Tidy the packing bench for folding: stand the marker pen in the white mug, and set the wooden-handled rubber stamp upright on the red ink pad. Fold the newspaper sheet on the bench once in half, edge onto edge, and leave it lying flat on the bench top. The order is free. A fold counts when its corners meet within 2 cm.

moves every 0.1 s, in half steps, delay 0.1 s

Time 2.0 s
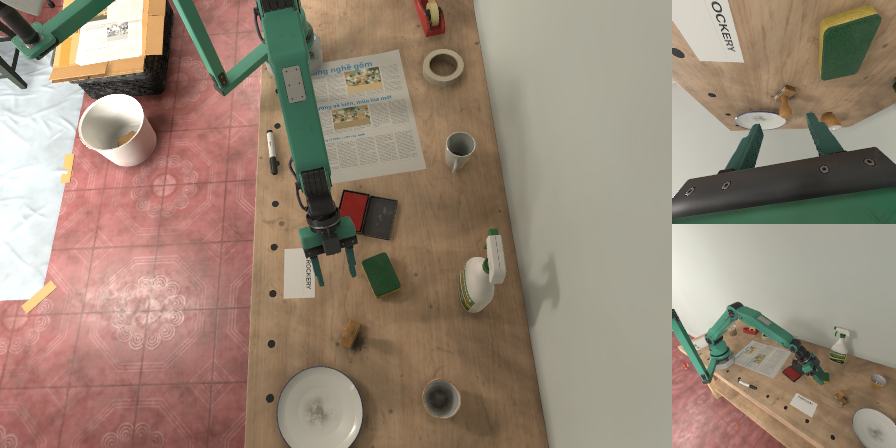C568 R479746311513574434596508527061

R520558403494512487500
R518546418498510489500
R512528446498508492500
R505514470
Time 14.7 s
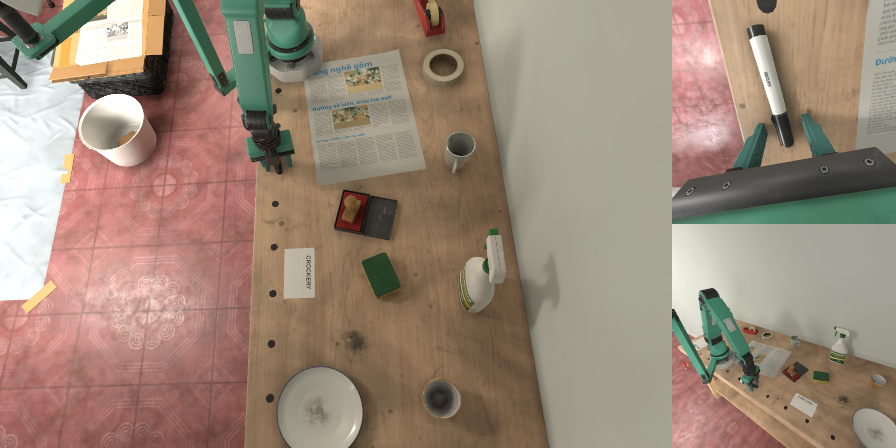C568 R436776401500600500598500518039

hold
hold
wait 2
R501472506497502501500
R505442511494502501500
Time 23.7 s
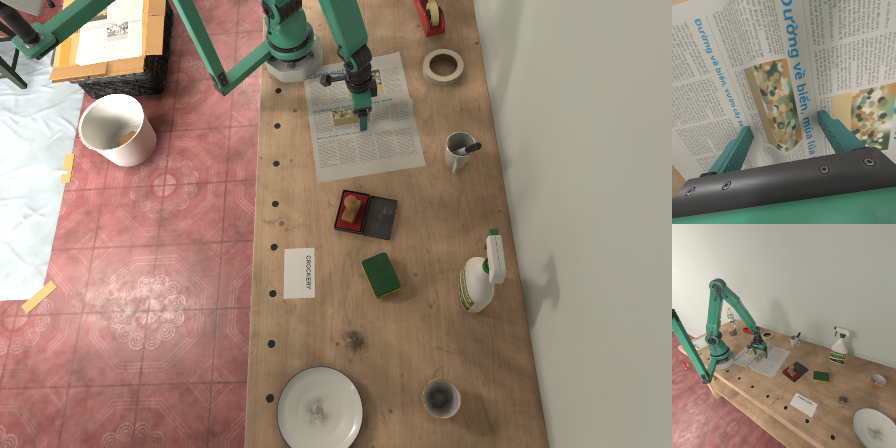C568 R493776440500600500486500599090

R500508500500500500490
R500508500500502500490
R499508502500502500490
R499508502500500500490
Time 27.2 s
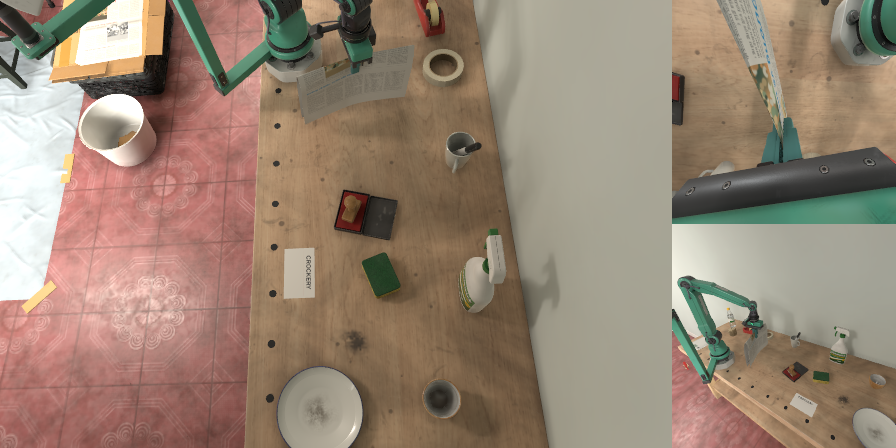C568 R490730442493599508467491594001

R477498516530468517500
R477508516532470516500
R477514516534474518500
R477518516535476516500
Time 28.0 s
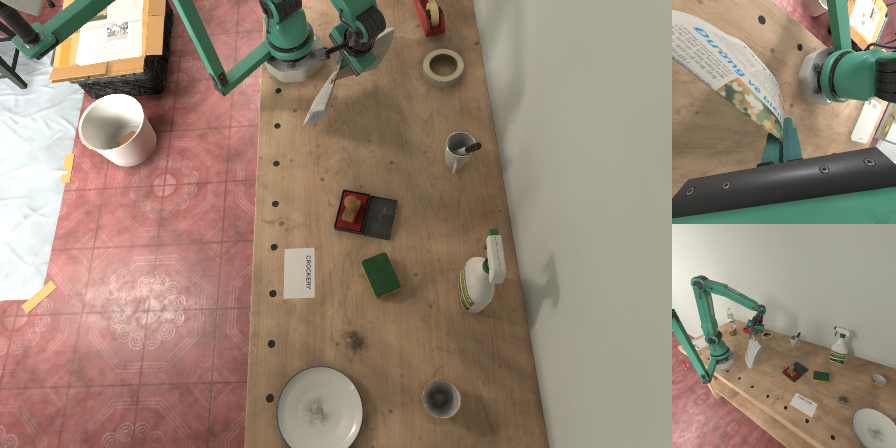C568 R482732447470588536445453568001

hold
hold
hold
hold
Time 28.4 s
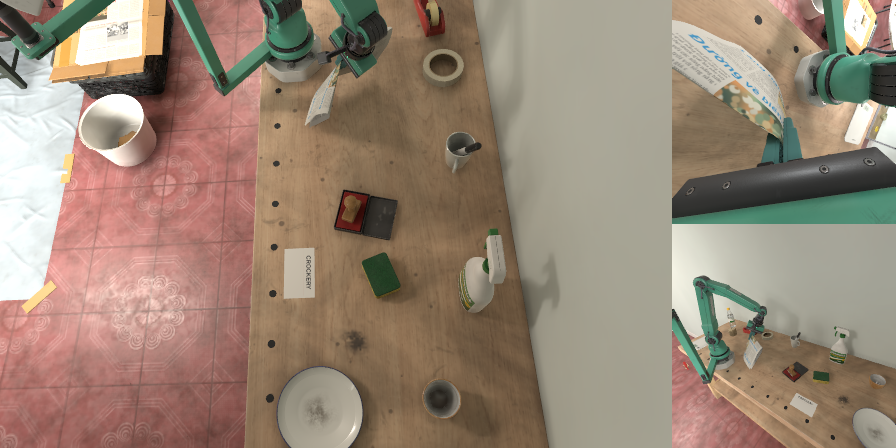C568 R482733447468586538444450566001

hold
hold
R509516489505500503500
R520534477511500509500
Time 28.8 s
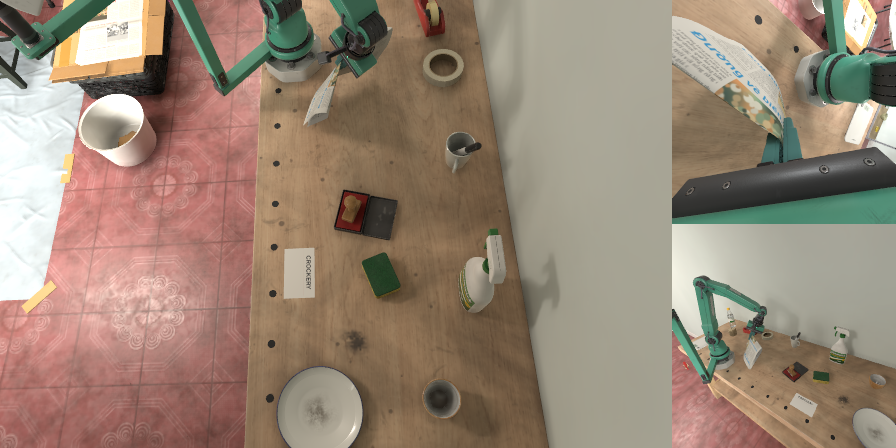C568 R482733447468586538444450566001

R527550465517500514500
R532556462521500516500
R534558460521500516500
R535558458519500515500
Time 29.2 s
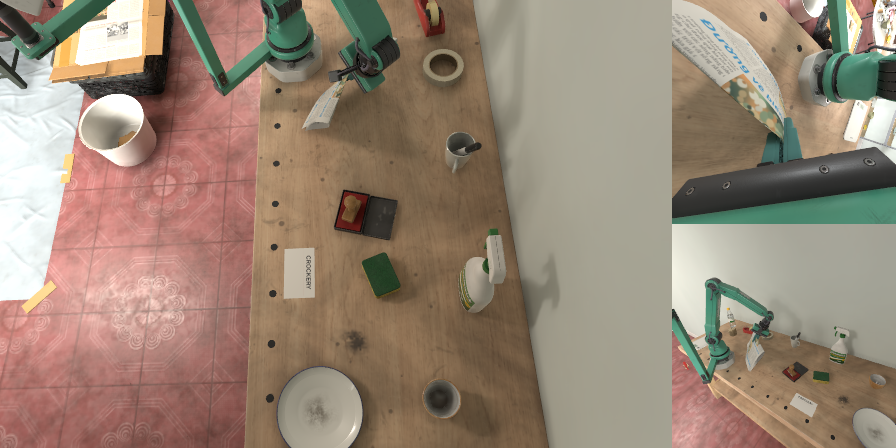C568 R486740442462580546448440562001

R535560458517500514500
R537560458514500512500
R537560458512500510500
R539560456509500508500
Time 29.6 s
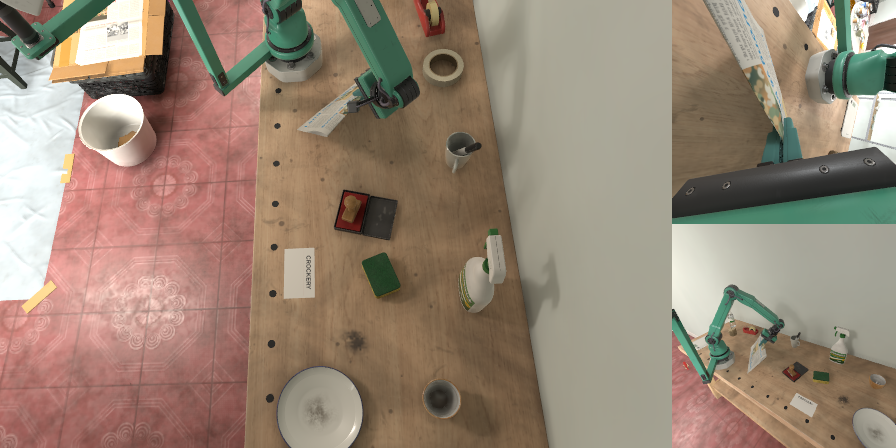C568 R492750435455571554454430554001

R537560455507500507500
R537558455507500504500
R535556458505500503500
R532552462503500502500
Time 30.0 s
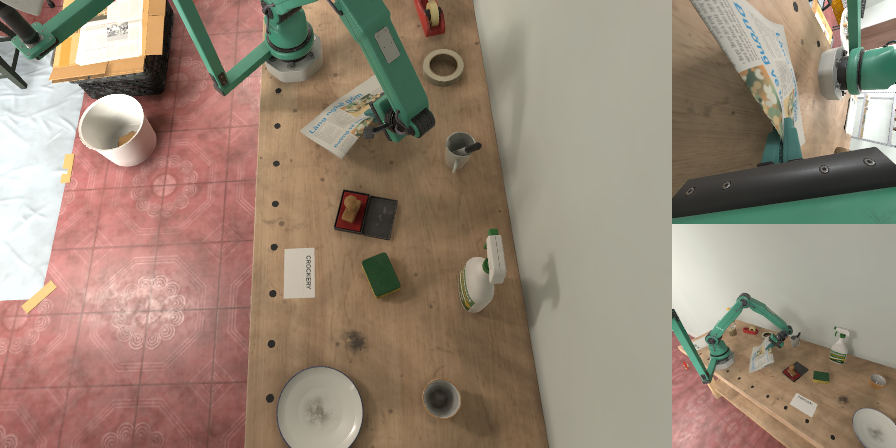C568 R499760427451566558458425550001

R529546467
R523538472500500500526
R515526481
hold
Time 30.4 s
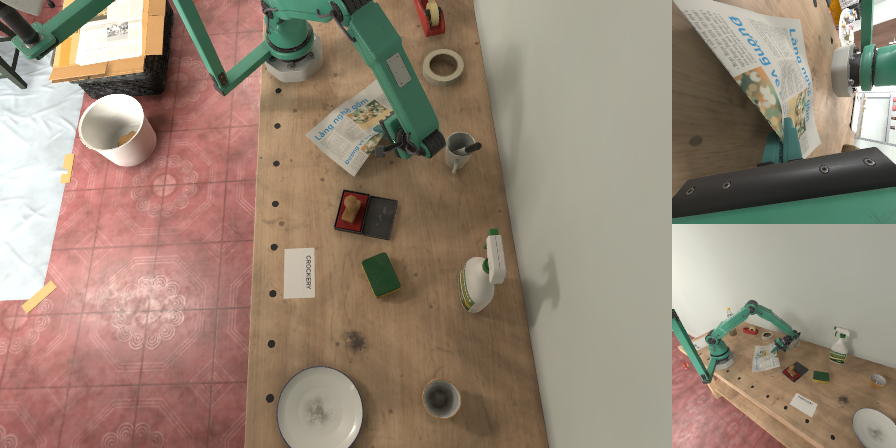C568 R504768421450564559459423549002

hold
hold
hold
hold
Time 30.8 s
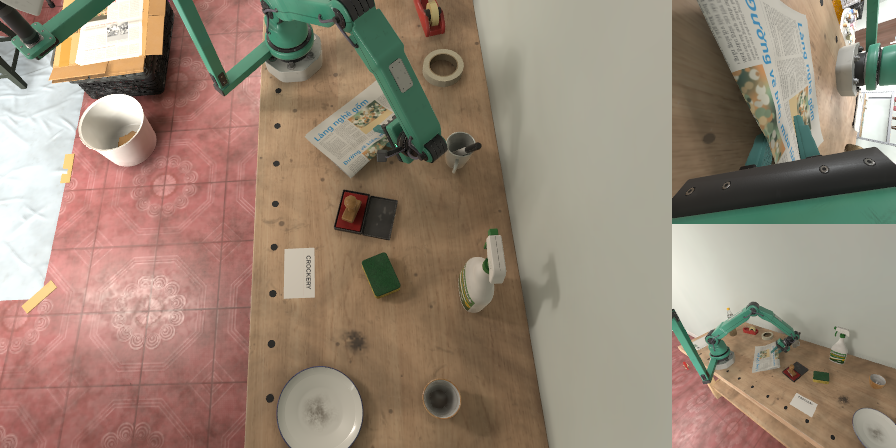C568 R505770420451564559458423549028

R515498484493500496500
R530496465486500488500
R543494449479500484500
R549494444475500479500
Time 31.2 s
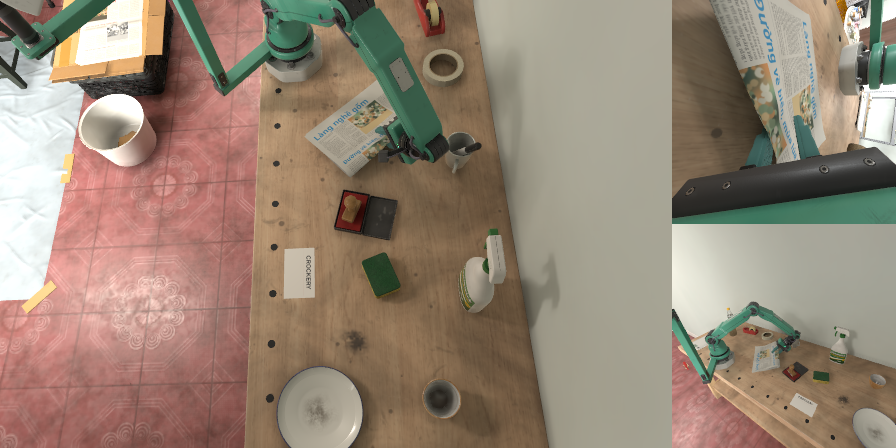C568 R507770417452567556457426552028

R550488442472500477500
R547480443470500476500
R538464453470500473500
R527450465467500471515
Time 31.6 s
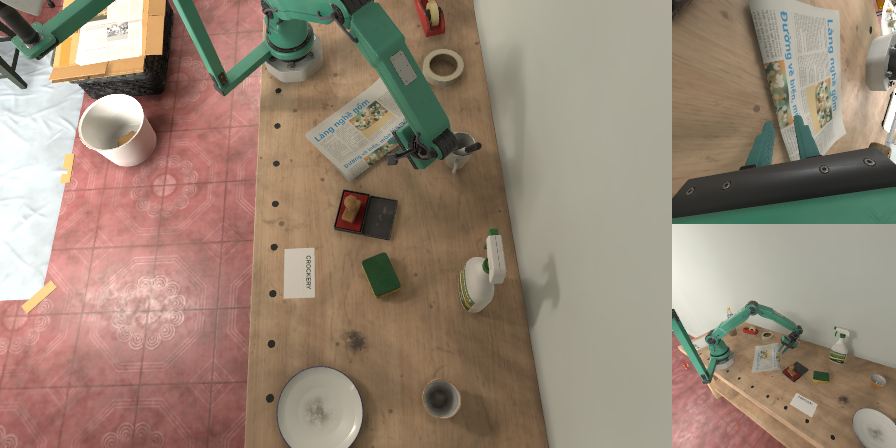C568 R516768407462581545448442562028

R520432477465500470500
R515418484465500470540
R509400489467500471530
R505388496467500474527
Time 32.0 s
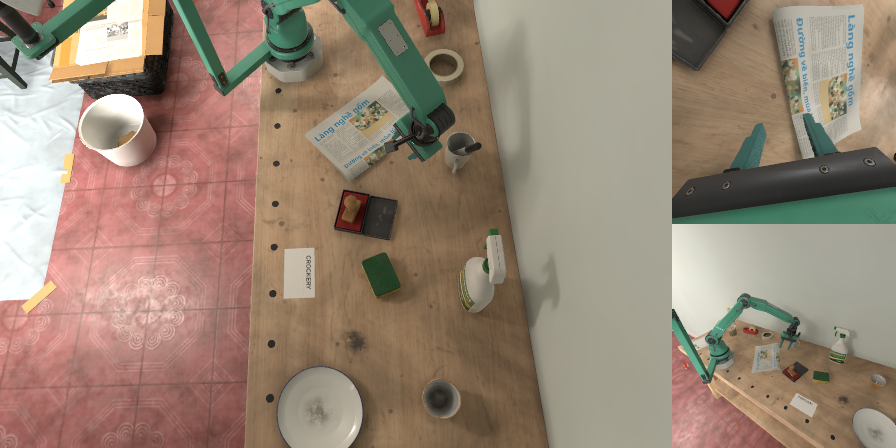C568 R520757402478594526439466572063

R501396498472500477500
R500414500479500481500
R499448502488500490500
hold
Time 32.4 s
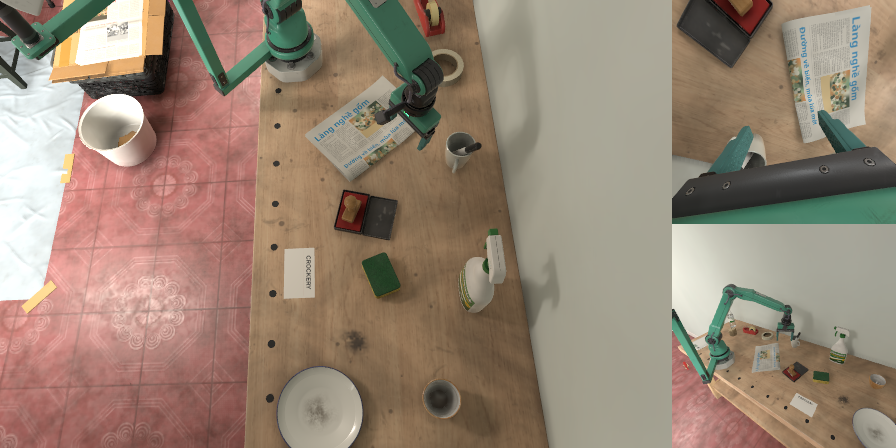C568 R520740402492599509436488576090

hold
hold
hold
hold
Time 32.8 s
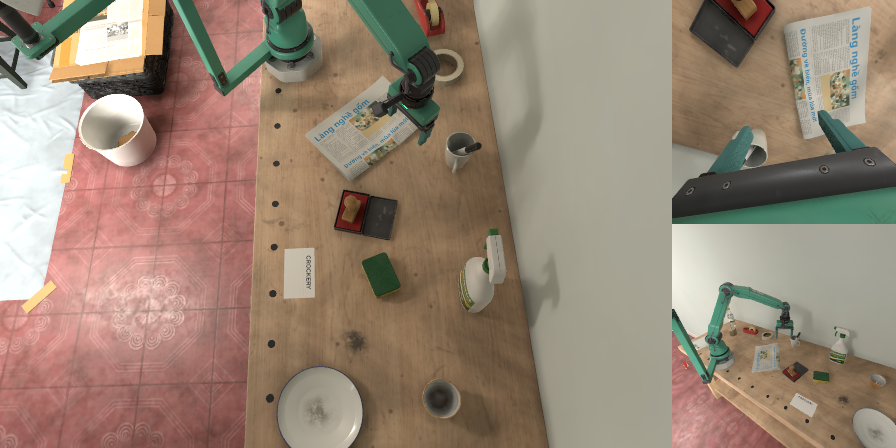C568 R520736402494600507436491576090

hold
hold
hold
hold
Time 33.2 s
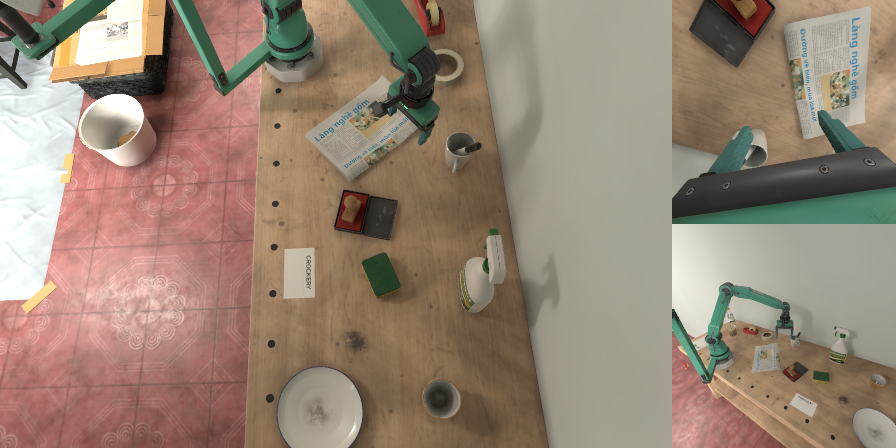C568 R520736402494600507436491576090

hold
hold
hold
hold
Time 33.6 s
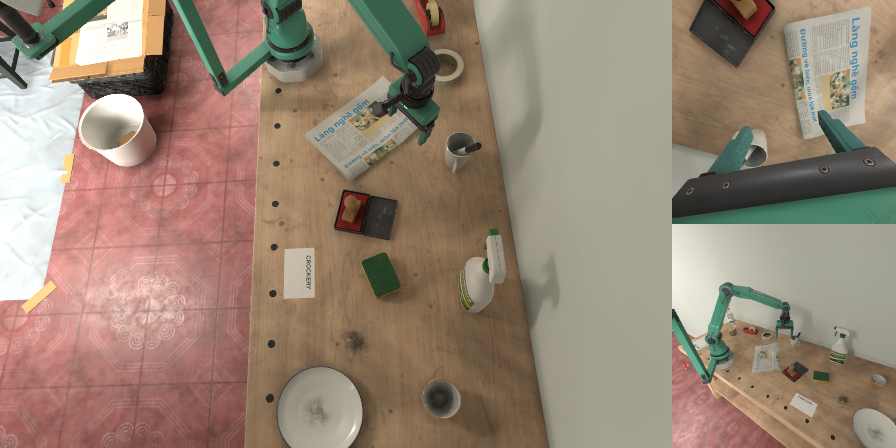C568 R520736402494600507436491576090

done
